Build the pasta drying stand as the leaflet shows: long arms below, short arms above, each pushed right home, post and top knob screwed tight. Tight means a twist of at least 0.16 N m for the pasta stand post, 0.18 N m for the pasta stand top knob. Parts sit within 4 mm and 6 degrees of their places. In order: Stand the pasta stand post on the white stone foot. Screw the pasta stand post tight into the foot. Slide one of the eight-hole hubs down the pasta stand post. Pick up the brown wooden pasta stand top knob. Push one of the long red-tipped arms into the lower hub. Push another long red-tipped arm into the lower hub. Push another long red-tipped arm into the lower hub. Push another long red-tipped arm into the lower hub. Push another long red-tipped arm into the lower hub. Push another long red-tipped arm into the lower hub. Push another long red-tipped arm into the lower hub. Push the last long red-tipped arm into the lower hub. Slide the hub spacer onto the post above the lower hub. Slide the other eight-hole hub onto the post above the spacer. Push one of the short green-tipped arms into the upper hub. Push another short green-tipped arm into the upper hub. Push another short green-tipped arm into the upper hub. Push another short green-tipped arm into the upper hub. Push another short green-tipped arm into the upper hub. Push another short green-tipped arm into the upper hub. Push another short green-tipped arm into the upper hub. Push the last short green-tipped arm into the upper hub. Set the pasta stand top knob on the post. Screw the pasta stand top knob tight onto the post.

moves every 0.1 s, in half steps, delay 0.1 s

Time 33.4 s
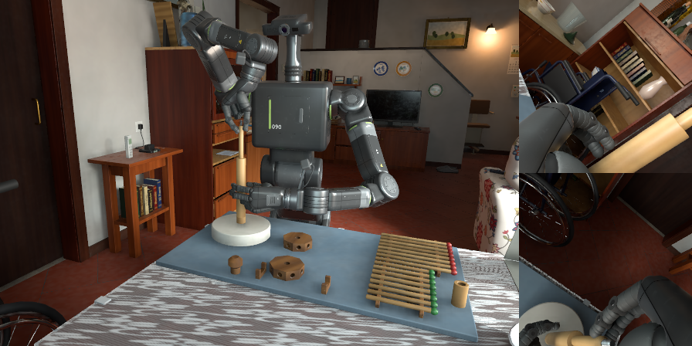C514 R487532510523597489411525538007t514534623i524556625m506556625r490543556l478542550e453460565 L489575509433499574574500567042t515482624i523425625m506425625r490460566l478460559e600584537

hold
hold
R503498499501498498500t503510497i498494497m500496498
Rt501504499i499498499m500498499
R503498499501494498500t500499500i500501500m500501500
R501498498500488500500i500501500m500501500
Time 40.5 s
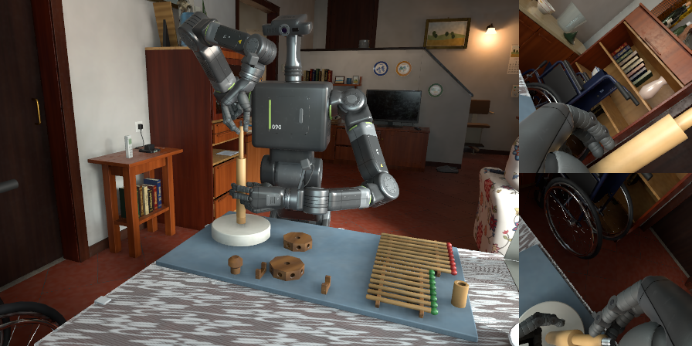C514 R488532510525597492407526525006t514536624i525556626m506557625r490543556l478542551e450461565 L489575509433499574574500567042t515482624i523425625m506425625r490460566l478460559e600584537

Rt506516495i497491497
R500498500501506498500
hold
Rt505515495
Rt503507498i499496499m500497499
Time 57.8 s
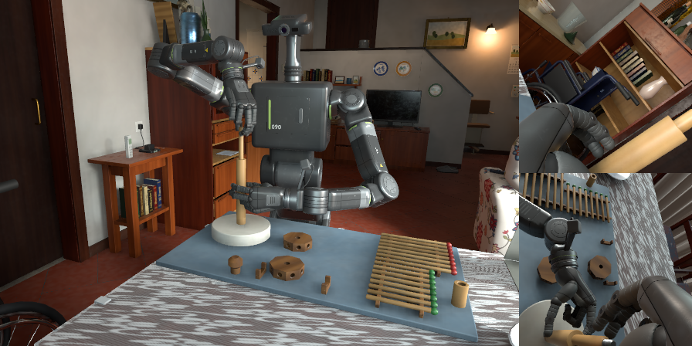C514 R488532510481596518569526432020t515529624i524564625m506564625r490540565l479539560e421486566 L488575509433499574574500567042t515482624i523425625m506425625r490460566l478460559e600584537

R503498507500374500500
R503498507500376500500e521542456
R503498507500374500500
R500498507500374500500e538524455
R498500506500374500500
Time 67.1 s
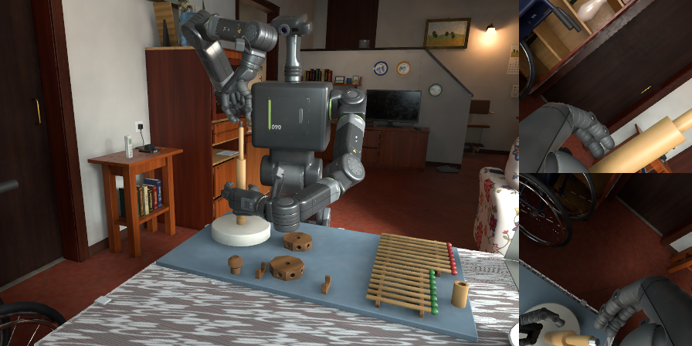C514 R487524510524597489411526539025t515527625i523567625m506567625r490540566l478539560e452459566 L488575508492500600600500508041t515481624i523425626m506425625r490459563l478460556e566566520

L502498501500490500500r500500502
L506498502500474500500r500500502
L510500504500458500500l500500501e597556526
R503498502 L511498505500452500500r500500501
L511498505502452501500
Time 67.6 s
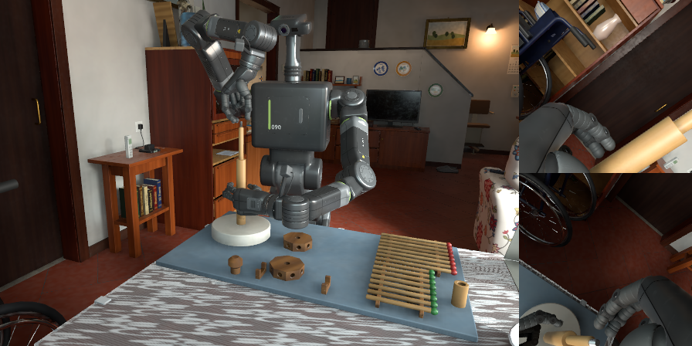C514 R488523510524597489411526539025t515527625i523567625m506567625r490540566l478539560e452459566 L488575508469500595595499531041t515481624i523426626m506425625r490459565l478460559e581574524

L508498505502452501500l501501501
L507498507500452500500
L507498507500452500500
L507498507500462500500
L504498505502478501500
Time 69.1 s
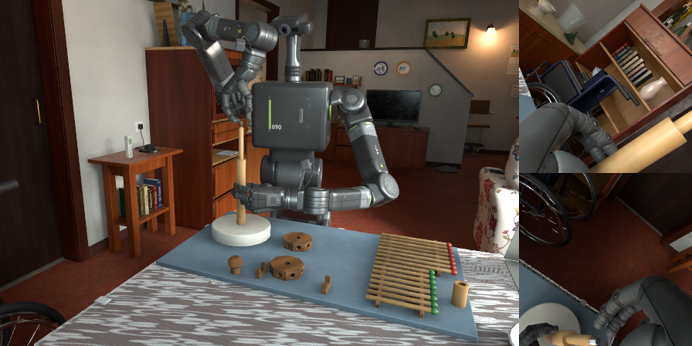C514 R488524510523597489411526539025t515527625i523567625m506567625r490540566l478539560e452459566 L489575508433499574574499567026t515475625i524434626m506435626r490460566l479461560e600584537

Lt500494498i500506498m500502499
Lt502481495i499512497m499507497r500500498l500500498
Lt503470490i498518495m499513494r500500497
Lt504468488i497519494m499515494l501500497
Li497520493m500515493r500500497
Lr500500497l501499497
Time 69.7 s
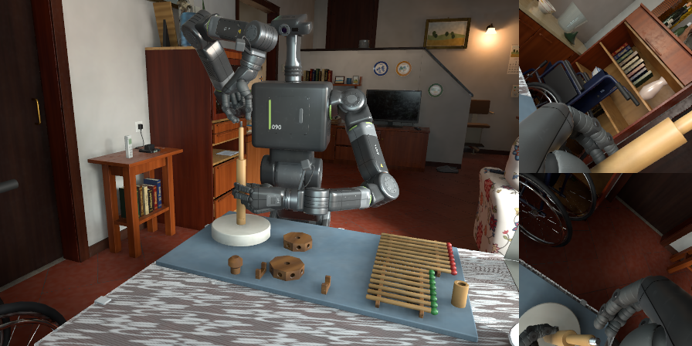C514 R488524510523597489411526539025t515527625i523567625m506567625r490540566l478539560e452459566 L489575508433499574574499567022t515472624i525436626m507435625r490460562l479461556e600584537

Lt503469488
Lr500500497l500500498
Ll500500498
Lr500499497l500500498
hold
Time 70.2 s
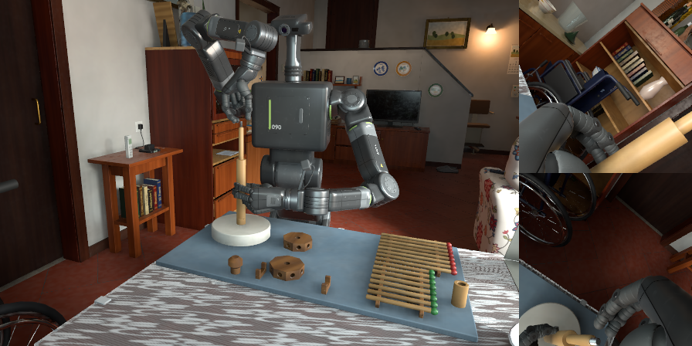C514 R488524510523597489411526539025t515527625i523567625m506567625r490540566l478539560e452459566 L489575508433499574574499567022t515472624i525436626m507435625r490460559l479460553e600584537

Ll500499498
Lr499499499
L500496504497502501500
L498496503497514501500
L494496501499528502500t504469488r500499499l500499500
L493496500500538500500
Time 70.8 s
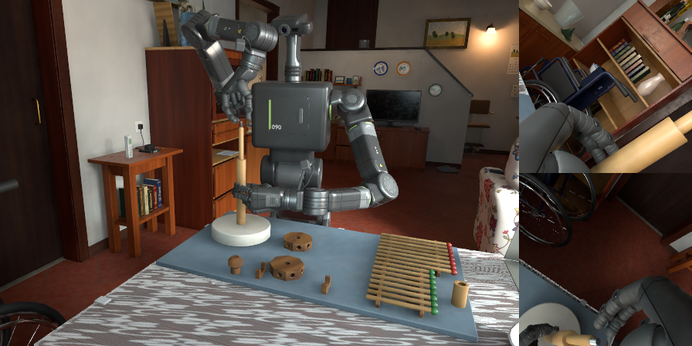C514 R488524510523597489411526539025t515527625i523567625m506567625r490540566l478539560e452459566 L488575508439499580580500561022t516473624i525436626m507436624r490458557l478459551e596583535

L493496500500540500500
L494496501499540502500t504467486m498513495r500499499
L494496501499540502500
L496496502500542500500i496518494m499511497
L494498506498542499500
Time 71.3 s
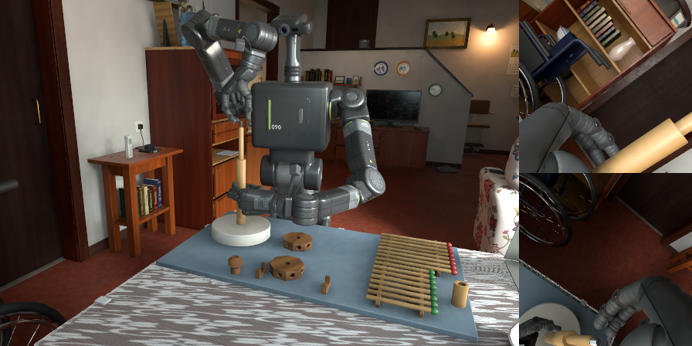C514 R488524510523597489411526539025t515527625i523567625m506567625r490540566l478539560e452459566 L488575508468499595595500532021t516473624i525437626m506437624r490457556l478458551e581575525

L493498507497540501500
L492498509497538501500t503470488i496520493m499513495
L494496513500528500500
L497498512
hold
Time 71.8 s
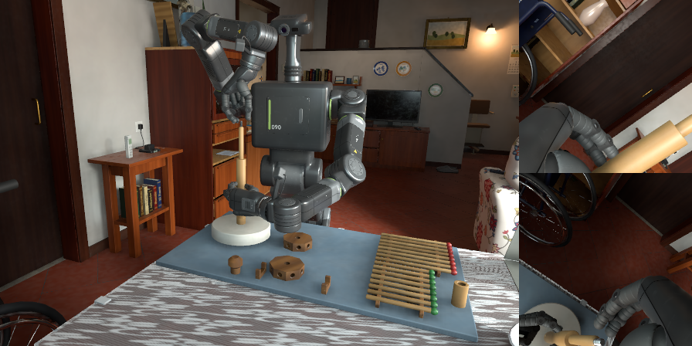C514 R487524510524597489411526539025t515527625i523567625m506567625r490540566l478539560e452459566 L488574507491499600600500509018t516470624i523437626m506437624r490457556l478458551e566565520

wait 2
Lt501485496i499510497m500506498
Lt500501500i500501500m500501500
Li500499500m500499500
Lt500501500i500498500m500498500
Lt500501500i499499500m500498500
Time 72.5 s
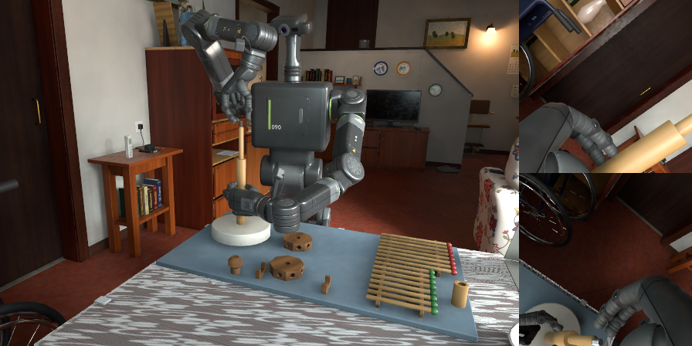C514 R488524510524597489411526539025t515527625i523567625m506567625r490540566l478539560e452459566 L488574508492499600600500508025t515474624i523434626m506434625r490457556l478458551e565565520

Lt500501500i499499500m500498500
Lt500507500i500491499m500492500r500502504l501502502
Lt500509500i500489498m500489500l501503503
Lt500506500i501492499m500492500r500502507l500502505
Lt500502500i501498500m500499501
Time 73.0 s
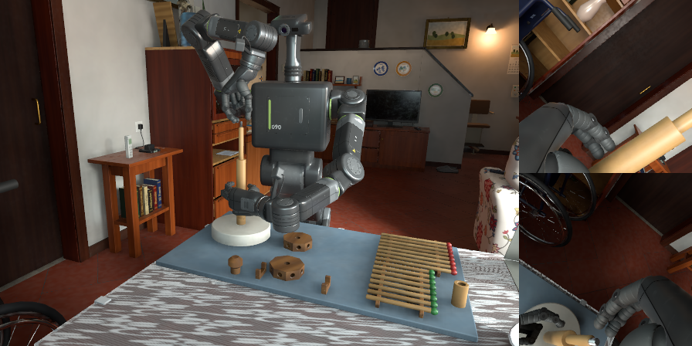C514 R488524510523597489411526539025t515527625i523567625m506567625r490540566l478539560e452459566 L488575508492499600600500508043t515482624i523424625m506424625r490459560l479461554e565566520

Lt500499500i501502500l501500503
Li500502500r500500502l501500502
L502498504498490499500r500500502
L505498503498474499500r500500502l500500502e572540513
L511500505500458500500
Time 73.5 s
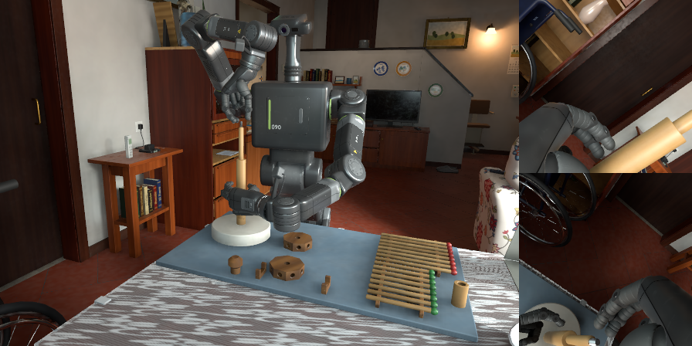C514 R487524510524597489411526539025t515527625i523567625m506567625r490540566l478539560e452459566 L488575508481500598598499519040t515481624i524426625m506426626r490459565l479461558e571569521

L513498506502452501500
L511496505502450501500
L508496505500450500500
L506498506500462500500
L504498505500478500500
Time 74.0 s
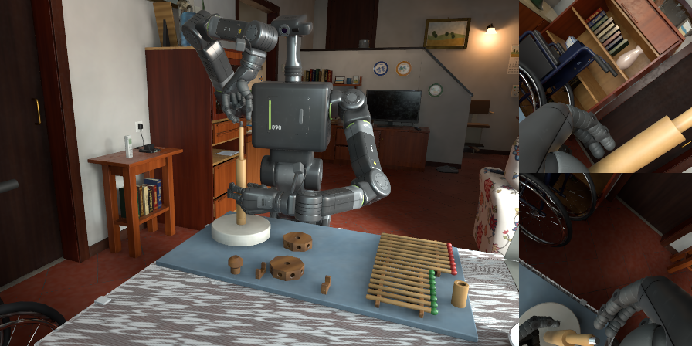C514 R488523510524597489411526539025t515527625i523567625m506567625r490540566l478539560e452459566 L489575509449500586586500551040t515481624i524426625m506426626r490459566l479461559e593581531

hold
hold
hold
L499498502
hold
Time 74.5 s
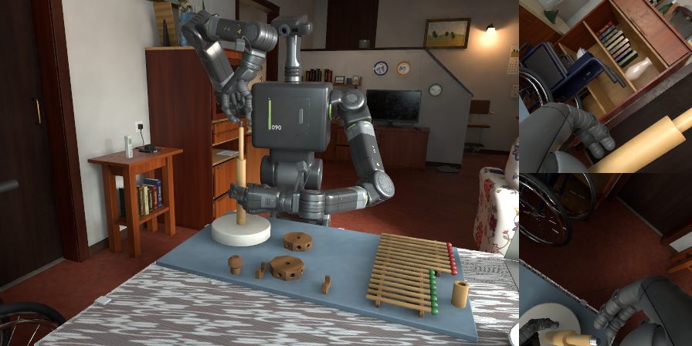C514 R488524510523597489411526539025t515527625i523567625m506567625r490540566l478539560e452459566 L488575509446500584584500554040t515481624i524426625m506426626r490459566l479461559e594582532

Lt500496500i500504500m500506500
hold
Lt500496500i500504500m500506499
Lt500497500i500504500m500506499
Lt500497500i500504500m500505500
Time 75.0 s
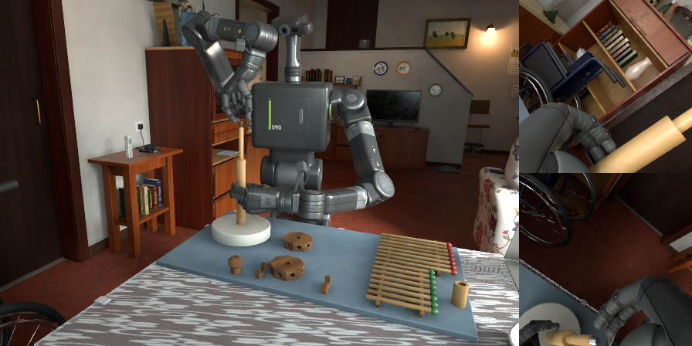C514 R488524510523597489411526539025t515527625i523567625m506567625r490540566l478539560e452459566 L488575509446500584584500554030t515476624i524430625m506433625r490459566l479461559e594582532

Lt500497500i500504500m500499500
Lt500496500i500504500m500499500
Li500504500
Lt500496499i500502499m500503499
Lt501484496i499508498m500509497r500500498l500499499
Lt502473490i498514495m499514494r500500497l501500497
Lt503470488i498516495m499515494l501499497
Lt503470488i498517494m499515494r500500497
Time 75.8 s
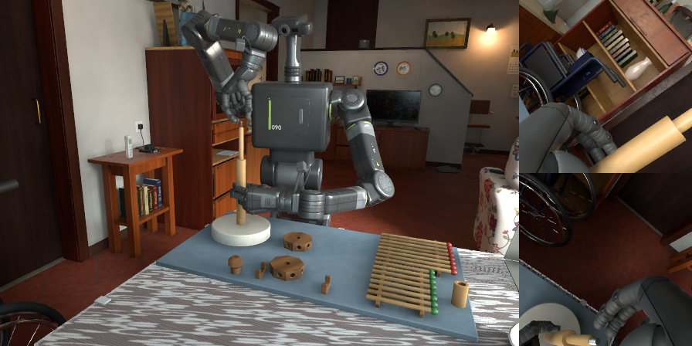C514 R488524510523597489411526539025t515527625i523567625m506567625r490540566l478539560e452459566 L488575509446500584584500554022t515472624i524435625m506434625r490459563l479461557e594582532

Lr500500497l501500498
Ll500500498
Lr500500497l500500498
hold
Lr500499497l500499498
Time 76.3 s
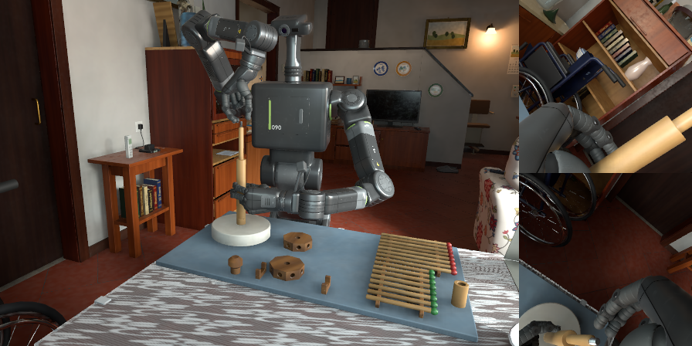C514 R488524510523597489411526539025t515527625i523567625m506567625r490540566l478539560e452459566 L488575509446500584584500554022t515471624i524435625m506434625r490460559l479460554e594582532

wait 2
Lr499499499l500499499
hold
L499498502500508500500
L497498501500520500500r500499499
L494498498500532500500
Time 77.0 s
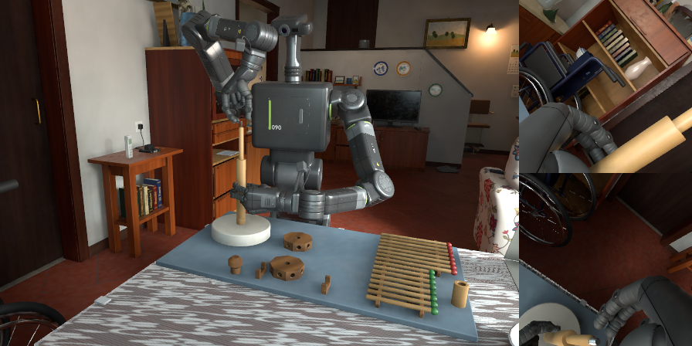C514 R488524510523597489411526539025t515527625i523567625m506567625r490540566l478539560e452459566 L488575509450499587587499550022t515471624i524435625m506435625r490458557l478458552e591581530

L494498498500536500500
L494498501500538500500
L494498501499538502500t504468487i497514496m500512496l500500499
L493498503499538502500
L494498506498538499500
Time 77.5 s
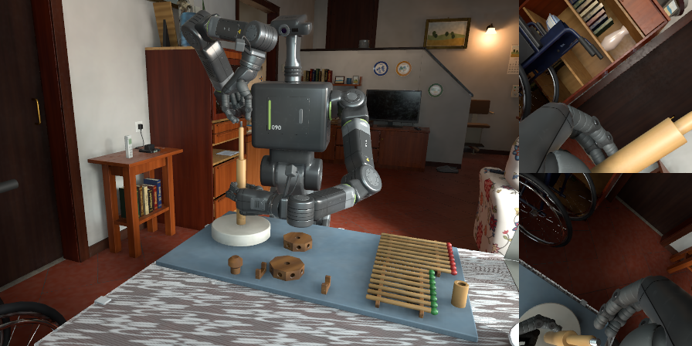C514 R488524510523597489411526539025t515527625i523567625m506567625r490540566l478539560e452459566 L488575508475499597597500525022t515473624i523436625m506436624r490457556l478458551e575572522

L496496507498530499500
L496496510498520499500t503470488i498516495m499513495
hold
L500498512
hold
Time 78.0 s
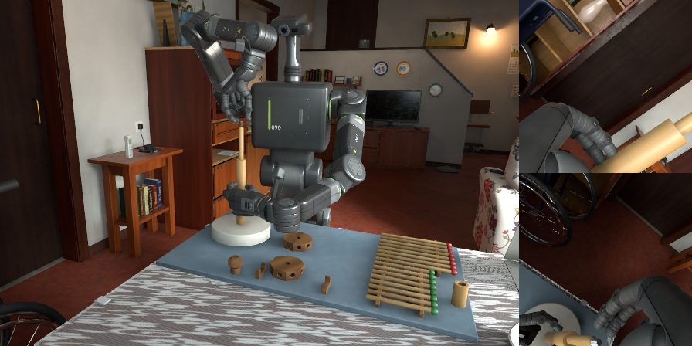C514 R488524510524597489411526539025t515527625i523567625m506567625r490540566l478539560e452459566 L488575507491499600600500509021t515471624i523436625m506436624r490457556l478458551e566566519

R501496503500496500500 Lt502477492i499512496m500509497
R503484499498484496500 Lt501492498i500504499m500503499
R507474497494470491500 Lt500501500i500499500m500499500
R507470493489454484500 Lt500501500
R505476489485442479500 Lt500501500i499498500m500499500
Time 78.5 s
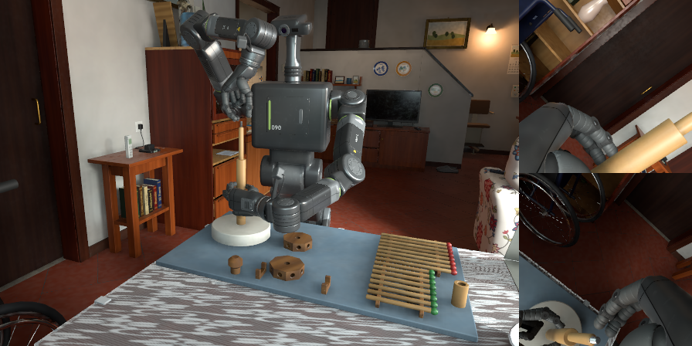C514 R489521509528595490408530526025t515527625i523567625m506567625r490540566l478539560e448459568 L488575508492500600600500508024t515473624i524434625m506434624r490457556l478458551e566566520

R501480484482434477500 Lt500502500i500498500m500499500
R498482480480432475500e433526519 L500496500t500506500i500495500m500495500r500501501l500501501
R495482478478432474500e431532520 L502484482t500512500i500489500m500487500r500503503l501503503
R491480477478434474500 L504468464t500515500i500485500m500483501r500502506l500501504
R487480480476436475500 L506456449t500516500i500483500m500482501l501501503
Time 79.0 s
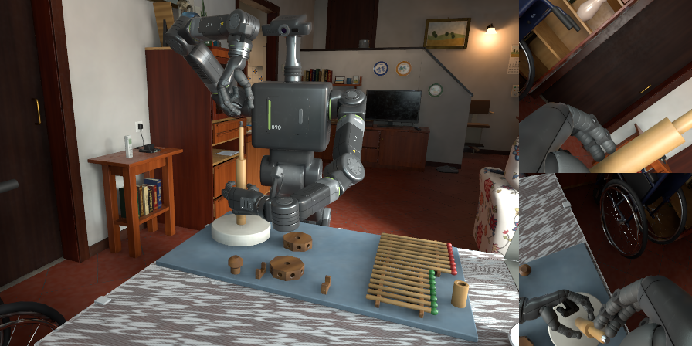C514 R489516505551586498418548470025t515527625i523567625m506567625r490540566l478539560e432466573 L488573506492500600600499508043t515482624i523425625m506425625r490459558l478461553e564562518

R482482479476436475500 L510456443496496500500t500516500i500482500m500483500r500500503l501500505
R480482480474436474500 L528476430480482490500t500517500i500482500m500483500r500500502
R475482479473436476500e440564512 L550502418462466481500i500489500m500487500r500500502l500500504e583482470
R473482483470438476500e448564512 L570532412452456474500t500508499m500493500r500500502l500500502e625502475
R469484485469438478500e454566509 L575550415450454475500i500498500r500500502
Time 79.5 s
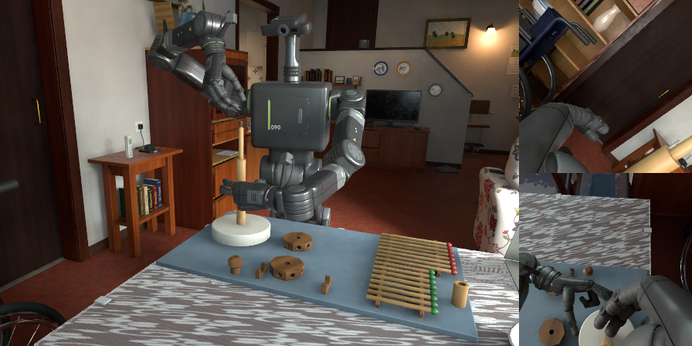C514 R484511500565575513458550425025t515527625i523567625m506567625r490540566l478539560e417481575 L493569489478517596597494523092t515506624i523400625m506399625r490460564l478461559e573554512

R461488490467438477500e459570505 L574564424452452474500t500502500r500500502
R455488493466438479500 L572566427452450474500
R450492497465438480500 L572566427453448473500
R448496500464438482500 L571566429453448473500
R444502507462438485500 L568562427456448472500
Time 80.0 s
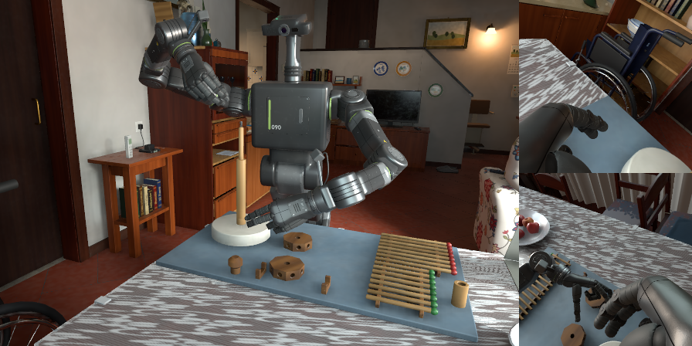C514 R474509498567569529511529405025t515527625i523567625m506567625r490540566l478539560e409497575 L510587469453558566577491563096t515509624i523398625m506398625r490460566l478461559e601558515

R438506512463438488500 L559554429458450473500
R432514521461436490500e496542488 L542550441467458477500
R427520525462440493500e500534486 L523546460477470483500
R427522525468452494500e499526490 L510532480488484492500
R437520521479468499500 L503512495495494497500
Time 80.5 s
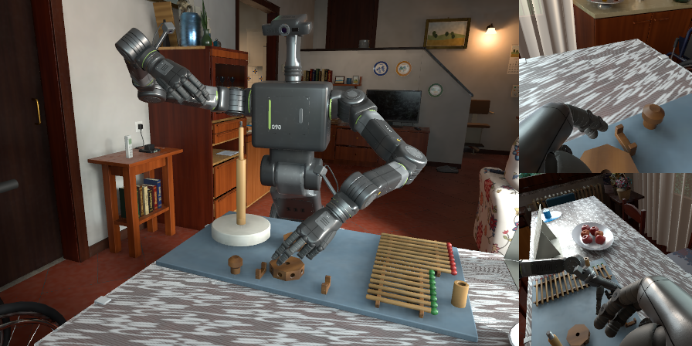C514 R457512501556574538558497419025t515527625i523567625m506567625r490540566l478539560e408507573 L521601453450581530550500587096t515509624i523398625m506398625r490460566l478461559e611558518

R463510514488482500500
R486504508
hold
hold
hold
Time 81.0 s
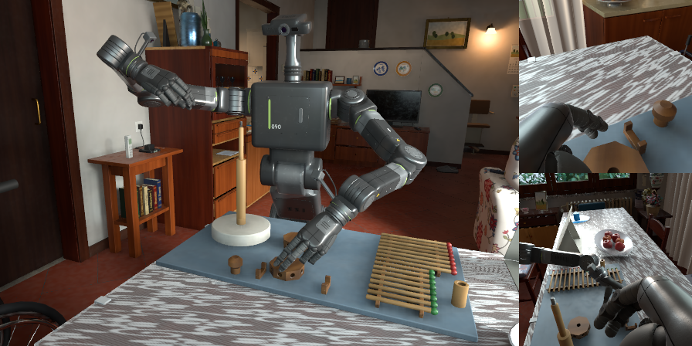C514 R450514503552576539567491426025t515527625i523567625m506567625r490540566l478539560e408509573 L521602453450582528549500587096t515509624i523398625m506398625r490460566l478461559e611558518

hold
L499498502
hold
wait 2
L498512499500498500500
L497526498
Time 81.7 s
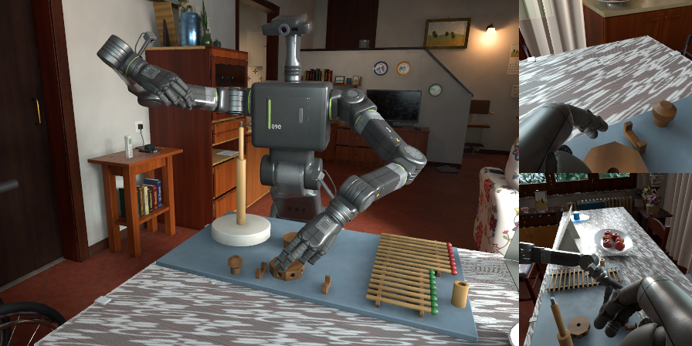C514 R450514503552576539567491426025t515527625i523567625m506567625r490540566l478539560e408509573 L521602453450582528549500587096t515509624i523398625m506398625r490460566l478461559e610558518

L494534501
L495528504
L497516505
L501506503
hold
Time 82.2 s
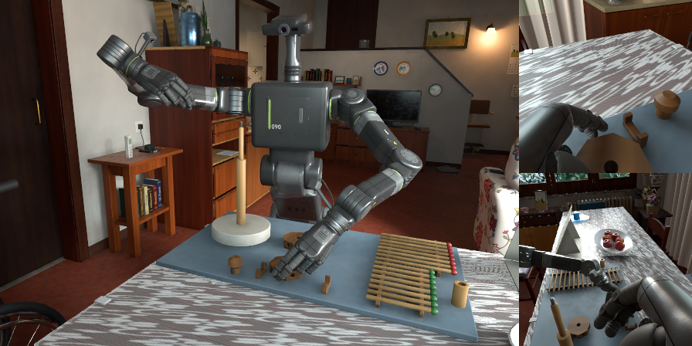C514 R450515503552576539567491426025t515527625i523567625m506567625r490540566l478539560e408509573 L519608453450582528548500588096t515509624i523398625m506398625r490460566l478461559e608561519

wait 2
Lt500495500i500505500m500505500
hold
Lt500495500i500504500m500505500
Lt500496500i500504500m500505500
Lt500495500i500504500m500505500
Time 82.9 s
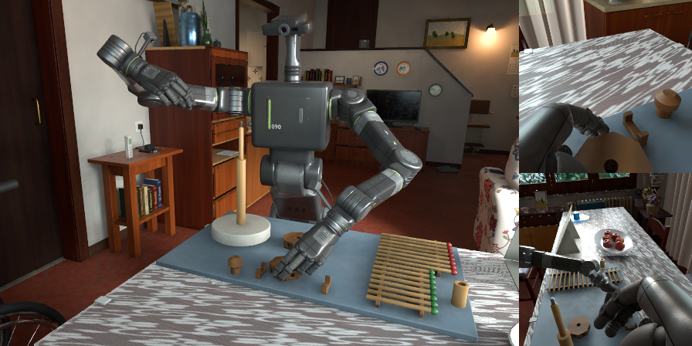C514 R450514503552576539567491426025t515527625i523567625m506567625r490540566l478539560e408509573 L519608453450582528548500588085t515503624i523404626m506403625r490460566l478461559e608561519

Lt500495500i500504500m500505500
Lt500495500i500504500m500505500
Lt500499500i501500500m500501500
Lt500493501i500502500m500503500r500500499
Lt501487501i500504501m500505500r500500497l501500497
Lt501484501i499507501m500507500
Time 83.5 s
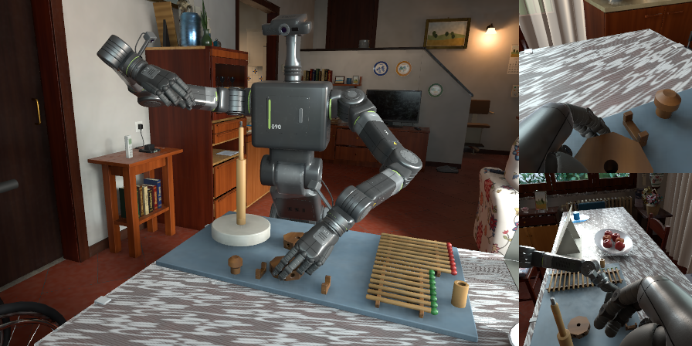C514 R450514503552576539567491426025t515527625i523567625m506567625r490540566l478539560e408509573 L519608453450582528548500588076t515498625i524407626m506407625r490460564l479461558e608561519

Lr500500497
L502486501i500508500m500508499r500500497l501500498
L502464501l501500498
L500436504498500499500r500500497l500500498e517470487
L497416512498502499500l500500498e521462485
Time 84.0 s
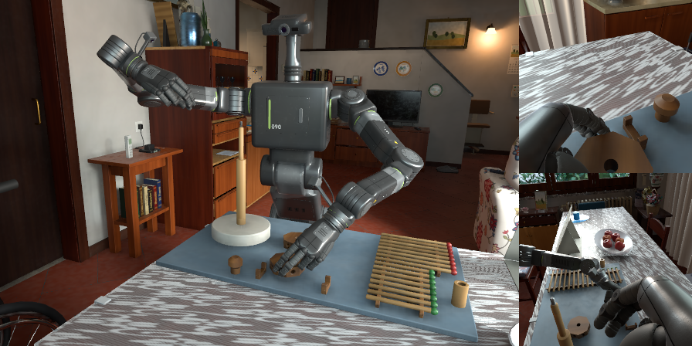C514 R450515503552576539567491426025t515527625i523567625m506567625r490540566l478539560e408509573 L519601453450582527548500588075t515497625i524408625m506408625r490460560l479461554e610558518

L489402529498508496500r500499497l500500498e522456483
L474386548496512495500
L463376562495516492500r500499498l500499498
L456372565495518492500
L458372563495520492500
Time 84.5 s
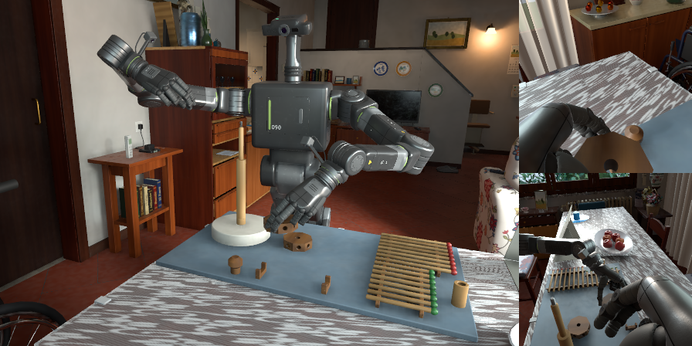C514 R450514503552576539567491426025t515527625i523567625m506567625r490540566l478539560e408509573 L512573465458586529558501582075t515497625i524408625m506408625r490459557l479460552e613547513

L458370563497520493500i499507501r499499499l500499499
L461370561499522494500e468438472
L462368559500524496500e461434473
L465368558502526497500r500498499l500499500e457432475
L463370562503528499500
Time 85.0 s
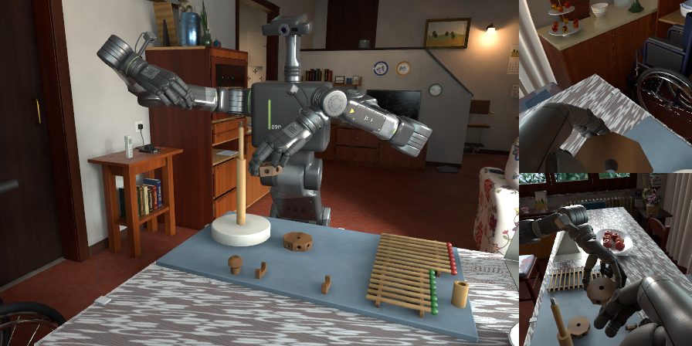C514 R450515503552576539567491426025t515527625i523567625m506567625r490540566l478539560e408509573 L504545479467588535571499571075t515497625i523408626m506408625r490458556l478459551e605532507

L463376566504530500500
L460380574505532503500
L457394586508534505500
L452416598509534508500
L454450594509532508500
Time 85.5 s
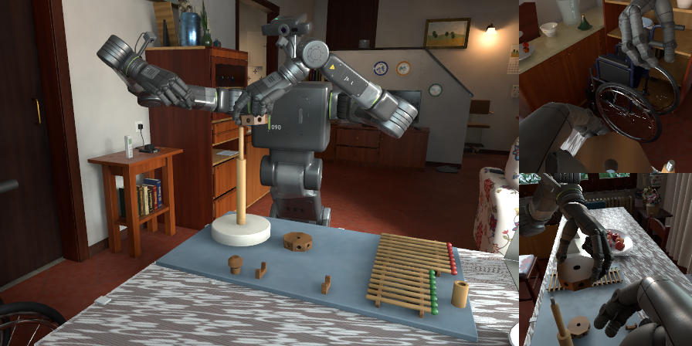C514 R450514503552576539567491426025t515527625i523567625m506567625r490540566l478539560e408509573 L493518498475585547587498549075t515497625i523408626m506408625r490457556l478458551e591520503

L463486576507524507500
L479508548506514506500
L493510522
hold
hold
